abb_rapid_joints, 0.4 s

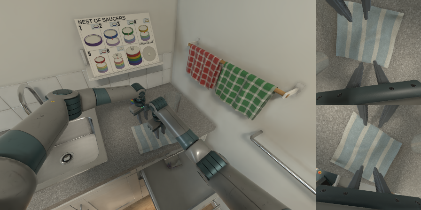R joints 45 -10 -46 66 20 -101 -4, 646 90 968, 10 -3 -99, 77 -63 9, 36. L joints 72 28 -94 66 77 -67 -87, 741 219 968, 10 -2 -99, -77 63 -10, 37. Torso joints 941. Base. Head 10 42. Camera 140 17 1672, 73 13 -67, 17 -99 0
T_ROB_R: MoveAbsJ [44.6,-10.0,-46.0,66.3,20.1,-101.2,-4.4], vmax, fine, tool0;
T_ROB_R: g_MoveTo 36.4;
T_ROB_L: MoveAbsJ [72.4,27.6,-94.1,66.4,76.8,-67.2,-87.0], vmax, fine, tool0;
T_ROB_L: g_MoveTo 36.5;
Set_torso [940.7];
Set_base [0.0,0.0,0.0];
Set_head [9.9,42.0];

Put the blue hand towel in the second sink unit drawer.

T_ROB_R: MoveAbsJ [40.6,-11.5,-41.2,68.7,18.3,-104.2,8.8], vmax, fine, tool0;
T_ROB_R: g_MoveTo 39.4;
T_ROB_L: MoveAbsJ [72.5,21.0,-95.0,58.4,79.3,-70.9,-104.3], vmax, fine, tool0;
T_ROB_L: g_MoveTo 39.5;
Set_head [9.8,42.0];
